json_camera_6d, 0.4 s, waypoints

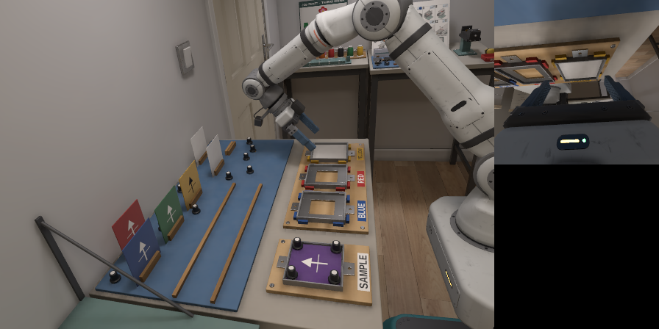R 192 -80 990, 73 66 17, 25 -50 83, 107. Base. Camera 506, -13 -86 -48
{"arm": {"position": [0.192, -0.080, 0.990], "rotation": [-0.631, 0.562, 0.534, 0.254, -0.501, 0.827], "gripper": 0.107}, "base": [0.000, 0.000, 0.000]}

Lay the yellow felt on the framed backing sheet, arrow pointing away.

{"arm": {"position": [0.079, -0.074, 0.923], "rotation": [-0.899, 0.187, 0.396, 0.260, -0.499, 0.826], "gripper": 0.107}, "base": [0.000, 0.000, 0.000]}
